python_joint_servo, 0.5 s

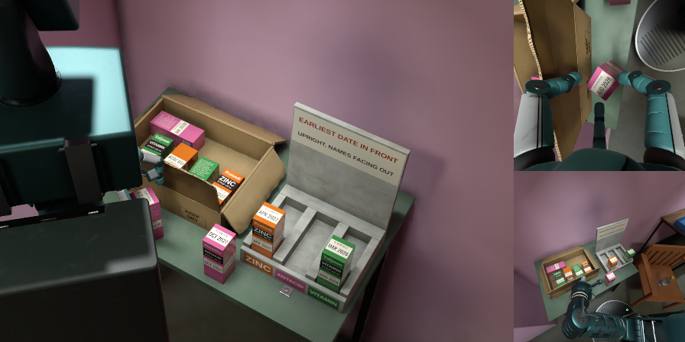R joints -10 -5 127 -61 -100 -121, 365 -95 929, 10 -33 -94, -28 90 -35, 62, tips 0 -40 153, 34 20 152, -34 19 152. Torso joints 722. Camera -525 -99 2002, 63 -17 -76, -22 -97 3
arm.servo_j([-0.182, -0.086, 2.211, -1.068, -1.746, -2.114])
arm.gripper.move(0.062)
arm.move_thumb(0.000, -0.040, 0.153)
arm.move_index(0.034, 0.020, 0.152)
arm.move_middle(-0.034, 0.019, 0.152)
torso.move(0.722)

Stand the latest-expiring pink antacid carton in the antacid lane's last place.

arm.servo_j([-0.181, -0.107, 2.159, -1.053, -1.719, -2.040])
arm.move_thumb(0.000, -0.039, 0.153)
